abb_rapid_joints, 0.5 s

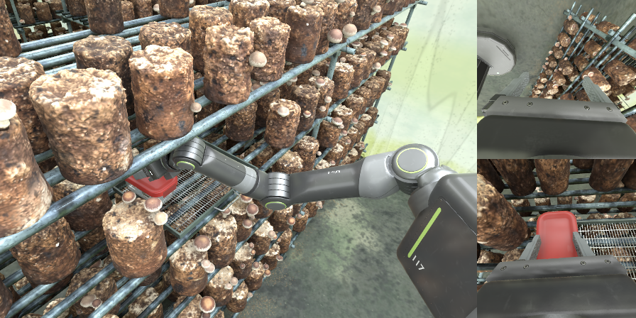R joints 52 28 76 -7 -90 37, 738 -448 1265, 57 -52 -64, -67 -74 0, 65. L joints 41 23 75 -133 103 -102, 638 247 1095, 15 -41 -90, 89 -35 30, 110. Torso joints 901. Camera 618 259 1850, -15 -77 -61, -99 14 7
T_ROB_R: MoveAbsJ [51.8,27.8,76.1,-6.8,-89.9,36.7], vmax, fine, tool0;
T_ROB_R: g_MoveTo 64.6;
T_ROB_L: MoveAbsJ [40.7,22.8,75.3,-133.0,103.1,-101.7], vmax, fine, tool0;
T_ROB_L: g_MoveTo 110.0;
Set_torso [900.6];

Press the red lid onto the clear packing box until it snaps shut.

T_ROB_R: MoveAbsJ [50.3,27.1,75.1,-7.4,-87.6,37.5], vmax, fine, tool0;
T_ROB_L: MoveAbsJ [40.9,22.7,74.8,-133.2,103.0,-101.9], vmax, fine, tool0;
